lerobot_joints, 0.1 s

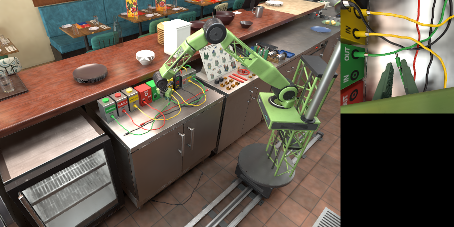R joints -6 48 91 -23 56 140, 889 4 917, -19 -34 -92, -88 48 0, 21. Torso joints 656. Base. Camera 760 1443 1913, 6 -79 -61, -100 -7 -1
{"j1.pos": -5.7, "j2.pos": 48.3, "j3.pos": 91.4, "j4.pos": -22.9, "j5.pos": 56.2, "j6.pos": 139.8, "grip.pos": 20, "t1.pos": 655.6, "forward.pos": 0.0, "left.pos": 0.0, "turn_left.pos": 0.0}

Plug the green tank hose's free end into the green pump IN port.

{"j1.pos": -5.7, "j2.pos": 49.0, "j3.pos": 91.4, "j4.pos": -23.1, "j5.pos": 55.5, "j6.pos": 140.1, "grip.pos": 20, "t1.pos": 655.4, "forward.pos": -0.1, "left.pos": -0.1, "turn_left.pos": 0.0}
